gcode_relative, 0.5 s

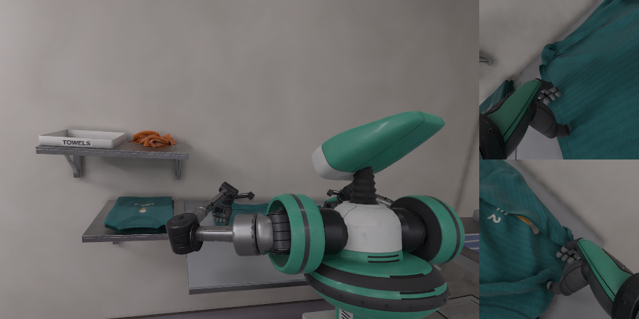R 668 -306 837, 1 0 -100, 100 5 1, 58, tips 15 10 125, 21 83 126, 4 83 126, -13 83 122, -28 85 109. L 616 265 836, 2 0 -100, -100 1 -2, 66, tips 14 -6 124, 21 -87 125, 4 -87 125, -13 -87 122, -28 -88 109. Base. Camera -484 488 1354, 95 -23 -19, -22 -97 9

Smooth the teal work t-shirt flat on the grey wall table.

T1 G91 G1 X0.0 Y0.0 Z0.0 A0.0 B0.0 C0.0 S0.9
T1 M100 (thumb) 2.7 38.9 -8.2
T1 M100 (index) -0.9 -24.2 -3.7
T1 M100 (middle) 0.1 -16.5 -3.0
T1 M100 (ring) 0.0 -11.7 0.0
T1 M100 (little) 0.0 -11.3 0.0
T2 G91 G1 X-0.1 Y-0.2 Z-0.3 A-0.4 B0.5 C-0.1 S6.9
T2 M100 (thumb) 1.6 -35.6 -6.8
T2 M100 (index) 0.0 22.4 -2.0
T2 M100 (middle) 0.2 16.2 -1.7
T2 M100 (ring) 0.0 8.8 0.0
T2 M100 (little) 0.1 9.1 0.1
